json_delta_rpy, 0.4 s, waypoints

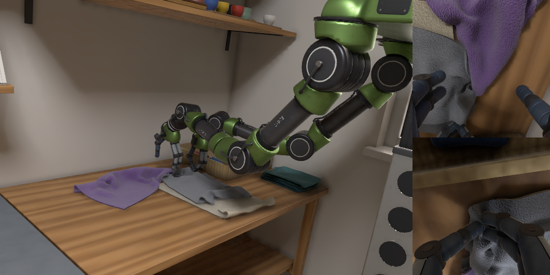R 716 -38 33, 3 13 -99, -100 6 -3, 0, tips 0 -7 142, 12 8 145, -12 8 145. L 745 101 80, 14 -7 -99, 99 2 14, 91, tips 0 55 146, 12 -54 147, -12 -54 147. Base. Camera -284 1087 533, 63 -74 -23, -73 -67 13

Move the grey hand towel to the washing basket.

{"right": {"position": {"x": -0.9, "y": 0.5, "z": 1.8}, "rotation": {"roll": -0.5, "pitch": 0.2, "yaw": 0.0}, "grip": 0.20, "thumb": {"thumb_x": 0.0, "thumb_y": -18.6, "thumb_z": 3.0}, "index": {"index_x": 0.0, "index_y": 16.1, "index_z": 1.1}, "middle": {"middle_x": 0.0, "middle_y": 15.7, "middle_z": 1.0}}, "left": {"position": {"x": 13.3, "y": 34.0, "z": 5.9}, "rotation": {"roll": 2.4, "pitch": 0.0, "yaw": 4.5}, "grip": 0.66, "thumb": {"thumb_x": 0.0, "thumb_y": -3.3, "thumb_z": 0.0}, "index": {"index_x": 0.0, "index_y": 3.7, "index_z": 0.0}, "middle": {"middle_x": 0.0, "middle_y": 3.2, "middle_z": 0.0}}, "base": {"forward": 0.0, "left": -0.1, "turn_left": 0.0}}
